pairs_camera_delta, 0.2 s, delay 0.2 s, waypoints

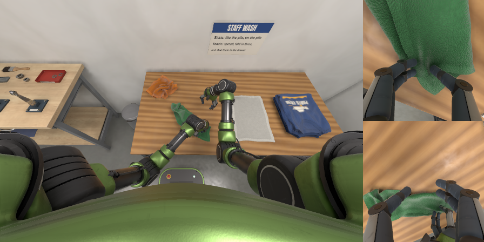R 185 -118 870, 0 45 89, 82 51 -26, 50, tips 0 -34 146, 12 33 147, -12 33 146. L 130 85 879, -2 46 89, 90 -38 22, 26, tips 0 22 145, 12 -21 146, -12 -21 146. Base. Head 0 63. Camera 1663, 0 -45 -89

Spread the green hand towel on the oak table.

R: position x=+0 y=+0 z=+0 rotation rx=-0.4 ry=-0.1 rz=-0.2 grip=+1 thumb thumb_x=+0 thumb_y=+1 thumb_z=+0 index index_x=+0 index_y=+0 index_z=+0 middle middle_x=+0 middle_y=+0 middle_z=+0 | L: position x=-1 y=+1 z=+1 rotation rx=-0.2 ry=-0.1 rz=+0.1 grip=-25 thumb thumb_x=+0 thumb_y=-16 thumb_z=-5 index index_x=+0 index_y=+14 index_z=-3 middle middle_x=+0 middle_y=+14 middle_z=-3 | base forward=+1 left=+1 turn_left=+0.0
